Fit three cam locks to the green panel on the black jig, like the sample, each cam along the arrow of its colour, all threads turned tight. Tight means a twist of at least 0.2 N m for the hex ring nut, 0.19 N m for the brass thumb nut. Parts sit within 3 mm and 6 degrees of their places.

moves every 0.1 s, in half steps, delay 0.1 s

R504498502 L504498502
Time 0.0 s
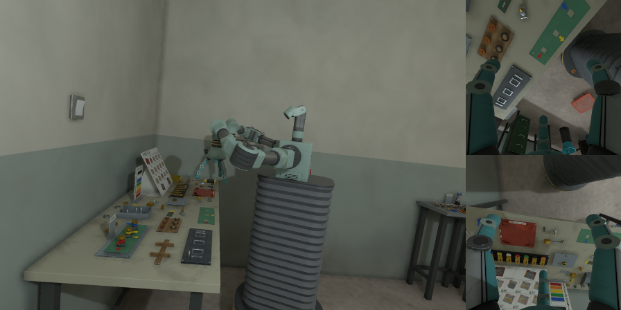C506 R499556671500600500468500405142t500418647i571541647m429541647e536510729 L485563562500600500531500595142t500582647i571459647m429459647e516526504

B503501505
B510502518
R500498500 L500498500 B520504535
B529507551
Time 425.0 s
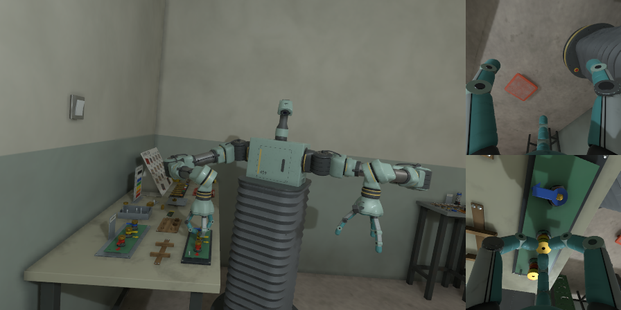C506 R480609498500600500596500471019t500483631i516508632m485508631e437553555 L627583470500600500407499538142t500582647i571459647m429459647e688528504

R500500504500638500500
R500500504500630500500
R500500504500590500500
R500500504500546500500
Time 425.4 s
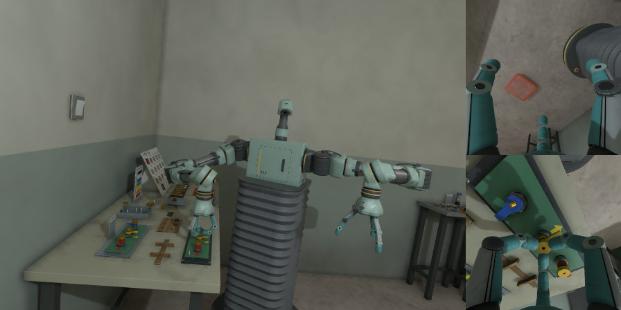C506 R480609498500600500544500410019t500483631i516508632m485509631e439561555 L627583470500600500407499538142t500582647i571459647m429459647e688528504

hold
hold
Rt500509495i486494490m512491491
Rt500507496i489495493m510493493
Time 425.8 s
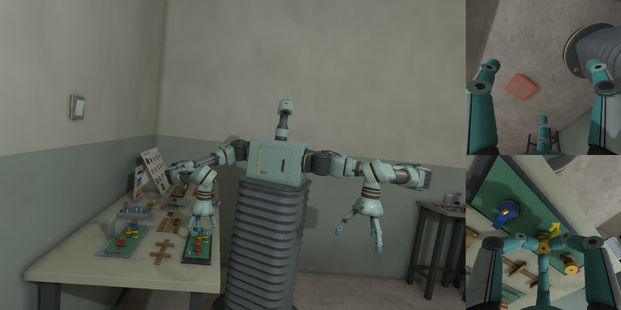C506 R480609498500600500533500406019t500483631i516508632m485509631e440562556 L627583470500600500407499538142t500582647i571459647m429459647e688528504

Rt500502499i496498498m504497498
Rt500499500i501500500m499500500
Rt500498500i502501500m498501500
Rt500496500i503502500m497502500
Rt500496500i503502500
Rm498501500
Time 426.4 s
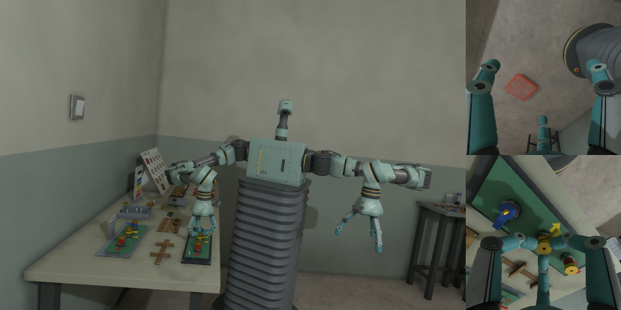C506 R480610499500600500533500406023t500481632i518510632m483510632e440562556 L626583470500600500407500538142t500582647i571459647m429459647e688528504

hold
R500496502500492500500t500499500m499501500
R500496502500452500500t500499501m499501501
R500496502500406500500t500499501
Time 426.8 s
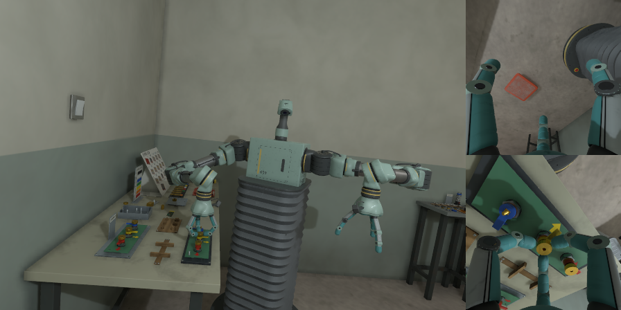C506 R480610499500600500536500407029t500478632i520511632m481511632e440562555 L627583470500600500407499538142t500582647i571459647m429459647e688528504

R500496502500372500500i500501501e485448490
R500496502500362500500
R498496502500360500500
R498498502500360498500
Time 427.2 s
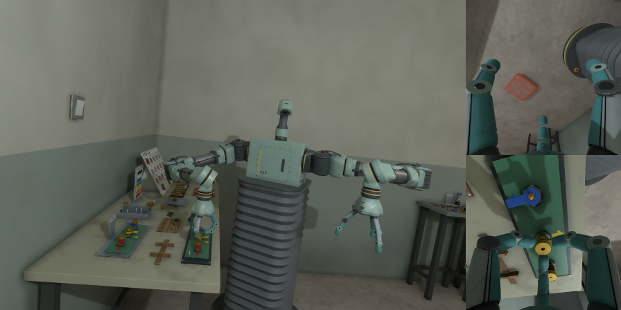C506 R480610499500600500585500447030t500477633i520512633m480511633e437555554 L627583470500600500407500538142t500582647i571459647m429459647e688528504

R500498502500360498500
R500498502500360498500
R500496502500360500500
R500496502500360500500
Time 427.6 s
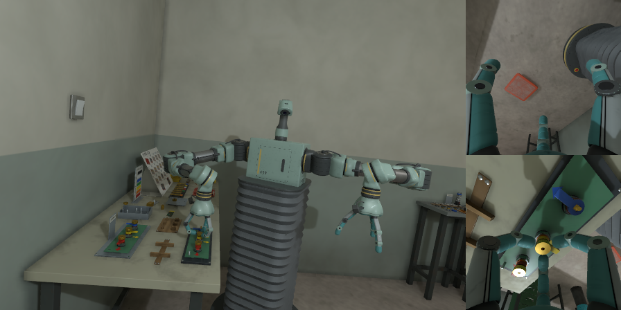C506 R480610499500600501595500530030t500477633i520512633m480512633e436547553 L627583470500600500407500538142t500582647i571459647m429459647e688528504

R500498504500358500500
R500498504500358500500
R500498504500360500500
R500496502500360498500
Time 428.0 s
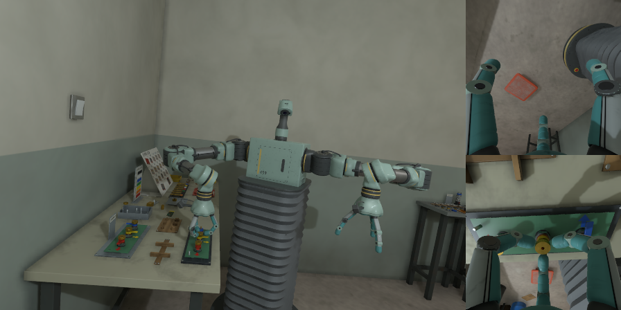C506 R480610499499600501539500592030t500477633i520512633m480512633e435540552 L627583470500600500407499538142t500582647i571459647m429459647e688528504

R500498502500362498500e503474492
R498498502500364498500
R500498502500364500500
R498498502500362500500
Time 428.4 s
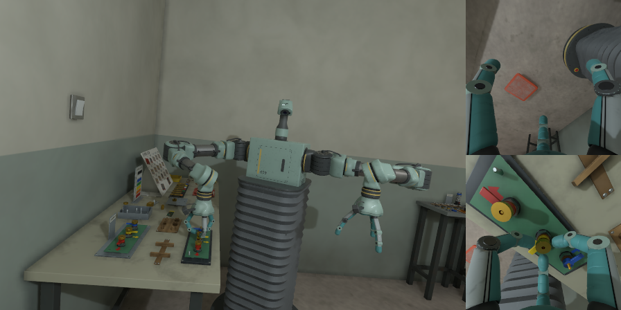C506 R480610499500600500456500590030t500477633i520512633m480512633e436535551 L627583470500600500407499538142t500582647i571459647m429459647e688528504

R500496502498360500500
R500496504500360498500
R500498504500360498500
R500498502500360500500
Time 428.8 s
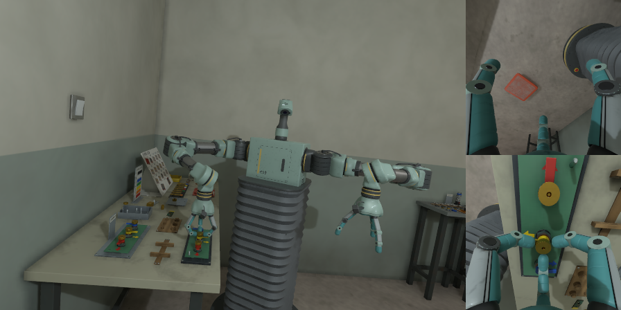C506 R480609499500600500404500526030t500477633i520512633m480512633e436529550 L627583470500600500407499538142t500582647i571459647m429459647e688528504

R498498502500360500500
R500498502500358500500
R500498502500358500500
R500498502500360498500
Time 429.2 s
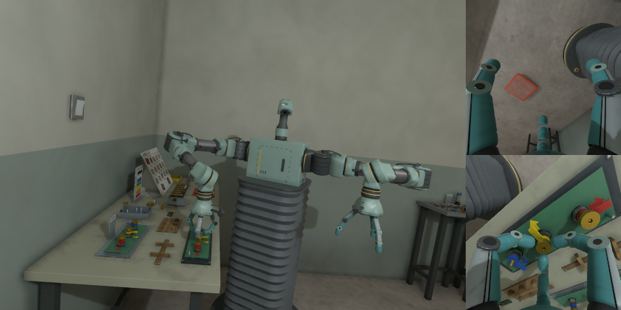C506 R480610498500600500417500444030t500477633i520512633m480512633e437523548 L627583470500600500407500538142t500582647i571459647m429459647e688528504

R500496502500360498500
R498496504500366500500
R500498504500402500500
R500498504500448500500
